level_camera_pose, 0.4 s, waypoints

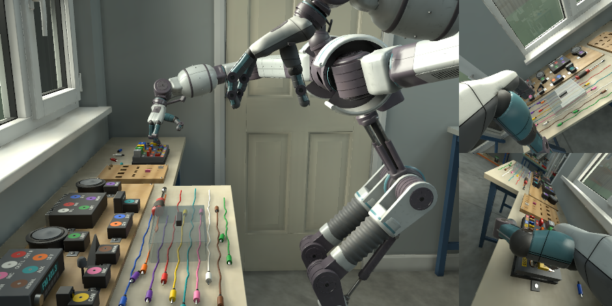R -310 441 1901, 0 100 -3, -24 -3 -97, 0, tips 116 60 78, 26 80 137, 9 54 93. L 85 118 920, 0 100 0, 100 0 -1, 119, tips 22 14 152, 30 -130 154, 6 -130 154. Base. Camera 487, 0 25 97, 100 0 0
R422610725500600497476497403000t500500500i500500500m500500500 L521530480500600500600500499119t500500500i500500500m500500500 B500500500

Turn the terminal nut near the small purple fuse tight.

R422611722501600497503497400000i500496498 L521529480500600500600500499119
